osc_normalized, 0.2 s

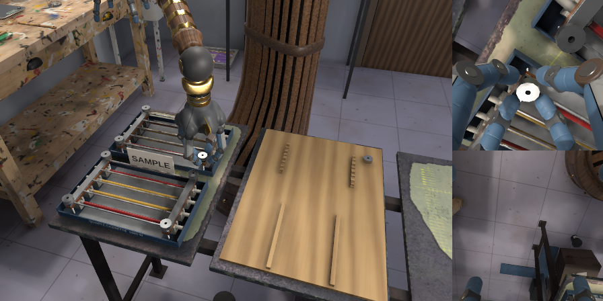R 462 -353 236, 0 0 -100, 0 100 0, 195, tips 0 -110 179, 109 0 179, 0 109 179, -109 0 179. L 627 400 68, 0 0 -100, 92 39 0, 35, tips 0 27 179, 27 0 179, 0 -27 178, -27 0 179. Camera 1049 1027 730, -48 -59 -65, -77 63 -1

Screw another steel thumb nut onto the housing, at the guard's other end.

[0.000, 0.000, 0.000, 0.000, 0.000, 0.000, -1.00, 0.000, 0.000, 0.000, 0.000, 0.000, 0.000, 0.000, 0.000, 0.000, 0.000, 0.000, 0.000, 0.001, 0.000, 0.003, 0.000, -0.001, 0.540, 0.70, 0.000, -0.020, 0.000, -0.034, 0.000, 0.000, 0.000, 0.020, 0.000, 0.032, 0.000, 0.000]
